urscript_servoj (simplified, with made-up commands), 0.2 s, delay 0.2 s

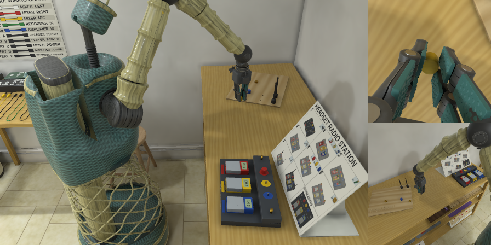R joints 153 -3 -9 112 10 -43 91, 679 -283 91, 1 0 -100, 96 -26 1, 18. Torso joints 513. Base. Camera -296 -1299 901, 43 70 -57, 83 -55 -5
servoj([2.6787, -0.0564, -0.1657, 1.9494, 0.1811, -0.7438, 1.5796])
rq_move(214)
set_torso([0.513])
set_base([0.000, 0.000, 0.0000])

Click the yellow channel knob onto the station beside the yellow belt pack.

servoj([2.7552, 0.0378, -0.2866, 2.0507, 0.1048, -0.7156, 1.4526])
rq_move(235)
set_base([0.000, 0.000, -0.0003])
